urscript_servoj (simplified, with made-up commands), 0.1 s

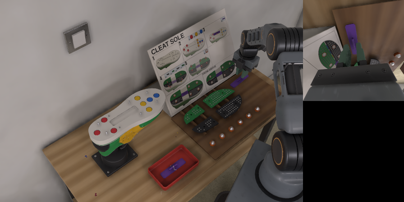R joints 57 55 78 0 47 -132, 355 -460 59, 0 0 -100, -97 26 0, 18. Torso joints 516. Camera 141 633 1118, 34 -54 -77, -85 -52 -1
servoj([1.0013, 0.9563, 1.3692, 0.0007, 0.8138, -2.3089])
rq_move(207)
set_torso([0.516])

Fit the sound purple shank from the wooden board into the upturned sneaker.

servoj([0.9956, 0.9868, 1.3698, 0.0009, 0.7836, -2.2949])
